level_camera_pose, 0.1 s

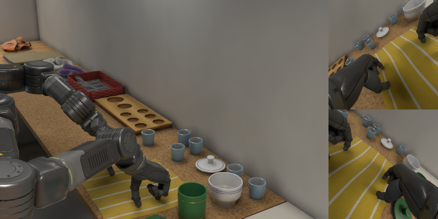R -40 587 914, -7 99 8, 82 1 57, 27, tips 15 18 124, 15 76 125, 6 44 74, -10 40 66, -22 39 59. L -122 587 1068, 3 99 -10, -91 -1 -42, 26, tips 15 -18 124, 15 -75 125, 6 -43 75, -10 -40 66, -22 -39 59. Base. Camera 602, 0 35 94, 100 0 0
R490647479493599508582501557027t500500500i500500500m500500500r500500500l500500500 L469647517503599490409499458026t500500500i500500500m500500500r500500500l500500500 B500500500

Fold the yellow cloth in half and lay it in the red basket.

R490648479493599508582501557027t500499500r500500499l500500499 L469648517504599490409499458026l501500500
